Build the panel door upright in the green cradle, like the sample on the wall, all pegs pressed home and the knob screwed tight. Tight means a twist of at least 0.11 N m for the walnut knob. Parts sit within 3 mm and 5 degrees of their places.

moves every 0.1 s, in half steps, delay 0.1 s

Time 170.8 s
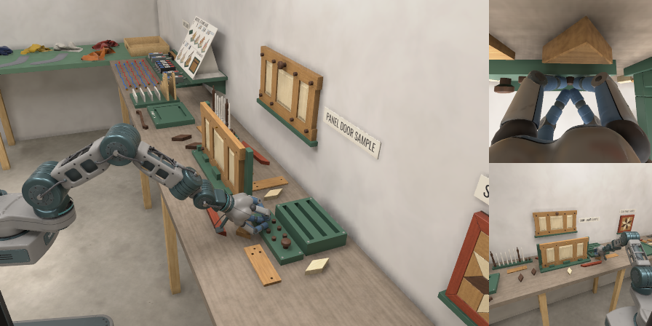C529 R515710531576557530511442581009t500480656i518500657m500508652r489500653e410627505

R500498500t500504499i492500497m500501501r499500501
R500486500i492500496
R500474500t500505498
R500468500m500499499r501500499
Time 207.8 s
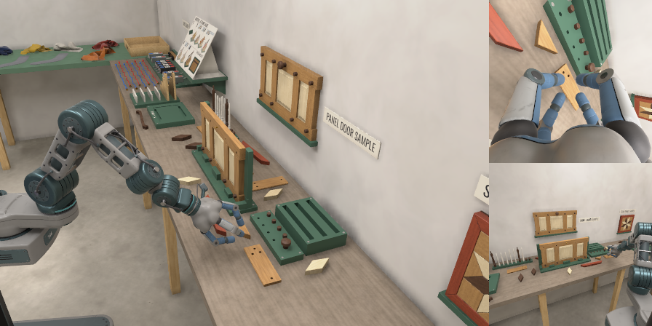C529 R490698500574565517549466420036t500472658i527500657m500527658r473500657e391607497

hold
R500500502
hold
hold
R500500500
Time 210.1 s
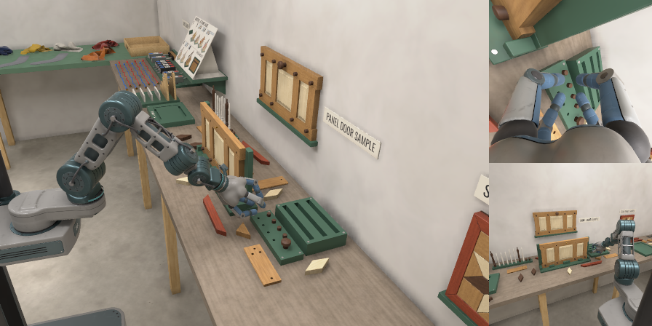C529 R507698537569565530563466430036t500472658i527500657m500527658r473500657e410607517

R500498498481482490500
R502498498470474486500
R504498499463466483500
R504496499454456477500
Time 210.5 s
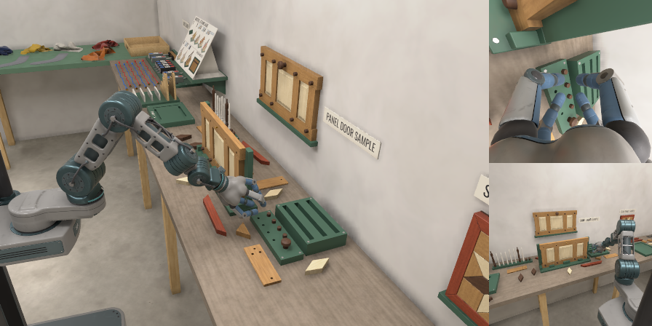C529 R508698537570565530568454443036t500472658i527500657m500527658r473500657e410607517

R504494499446448473500
R506494503442446471500
R509494506442446471500
R514494511441448470500
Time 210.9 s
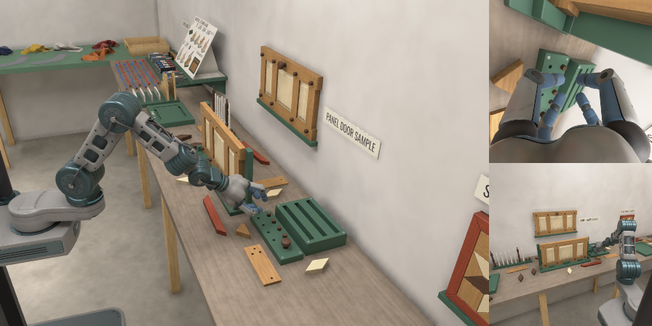C529 R509697537571563531568427492036t500472658i527500657m500527658r473500657e410607515

R518492514441450468500
R521494516439450468500
R526494515439452468500
R526500515444458471500
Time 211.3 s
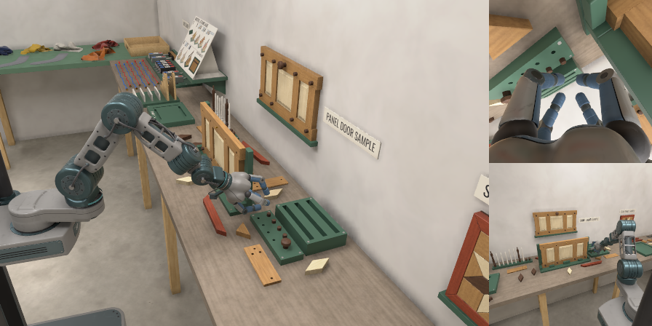C529 R513695540573560531542423549036t500472658i527500657m500527658r473500657e412608515

R525506517454464475500
R522524514470478484500
R519540510485490493500
R515542509
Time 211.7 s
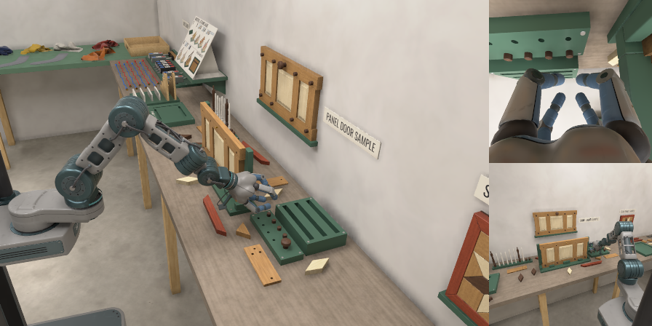C529 R518697543576558531513441579036t500472658i527500657m500527658r473500657e416612517

R511536504
R506520501
hold
hold
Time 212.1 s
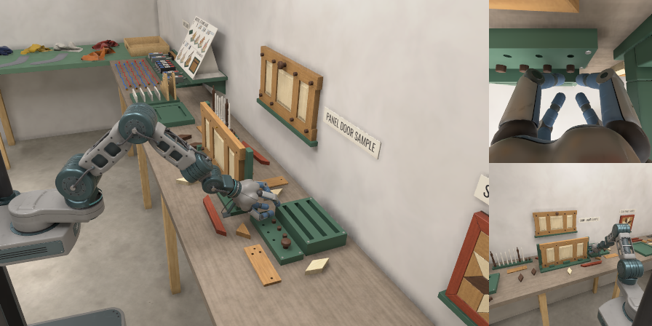C529 R521705545576558530511442581036t500472658i527500657m500527658r473500657e421616518

hold
hold
hold
R500500498
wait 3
R500510500
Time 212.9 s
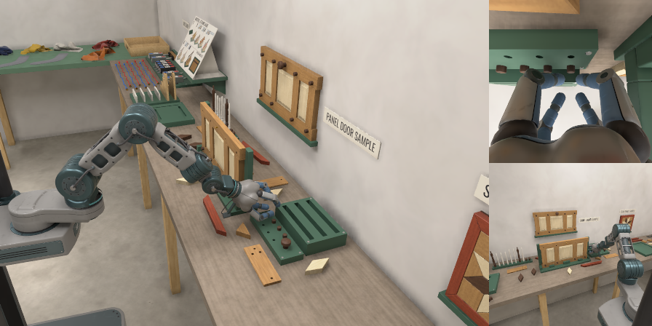C529 R521705544576558530512442581036t500472658i527500657m500527658r473500657e421617518

R500520500
R500522502
R500518502500500498500
R500512502
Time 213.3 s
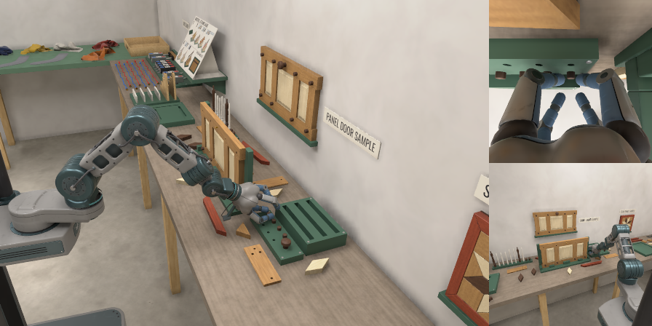C529 R521708544576558530512442581036t500472658i527500657m500527658r473500657e422618518

hold
R500506500i501500501
Ri502500501
Rt500504501i496500501m500494500r506500500
Rr510500500
Rt500504500i496500500r505500500
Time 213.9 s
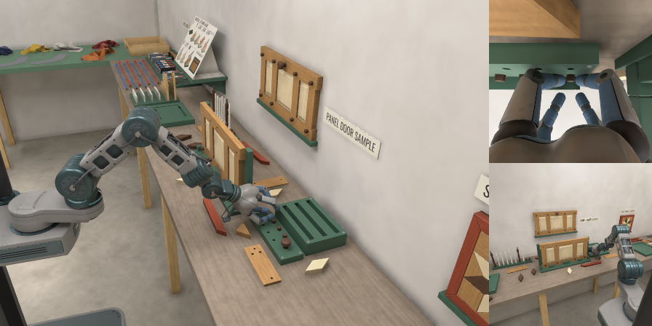C529 R521709544576557530511442581033t500475657i525500657m500527658r474500657e423619518

Rt500505500i495500500m500494500r505500500
Rt500503499i496500498m500495498r503500498
Rt500508496i488500494m500488494r512500494
Rt500510494i485500492m500486492r514500492
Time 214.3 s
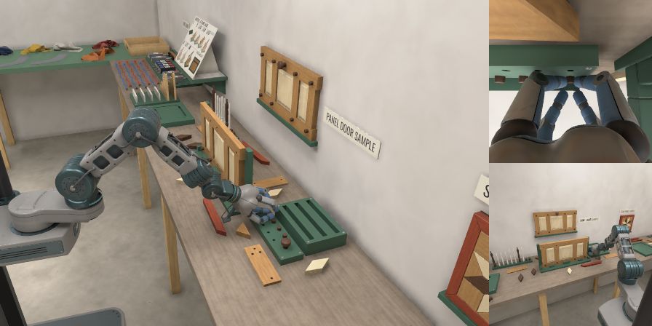C529 R521709545576557530511442581021t500479658i521500658m500519658r481500657e423619518

Rt500505497i491500496m500494497r506500497
hold
Rm500501500
R500498500
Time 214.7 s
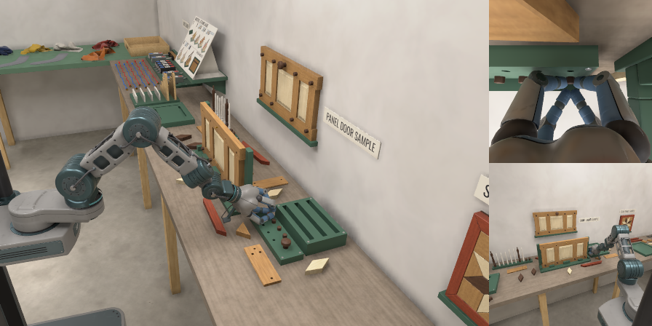C529 R521710545576557530511442581013t500480656i520500657m500512653r489500653e423619518

R500486500
R498474500
R498466500
R500466500
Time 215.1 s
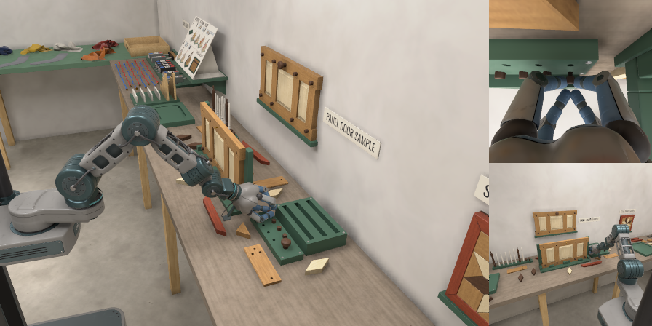C529 R521707545576557530511442581014t500480656i520500657m500513653r488500653e422618518

R502460498502504502500
R501452494506508503500
R502432488511516506500
R503412484519526510500
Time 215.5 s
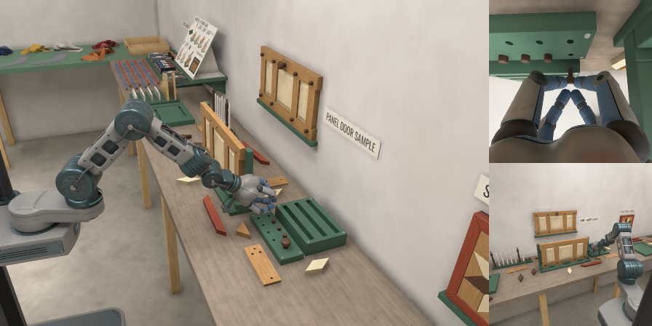C529 R521698544576557529514441579014t500480656i520500657m500513653r488500653e417613518

R499394482527536509500t500506498i491500496m500498500
R496384481535544511500t500507497i488500494m500496498r504500498
R490380490541550510500t500509496i486500493m500494497r506500497
R483380503545554511500t500510496i484500492m500492496r508500496
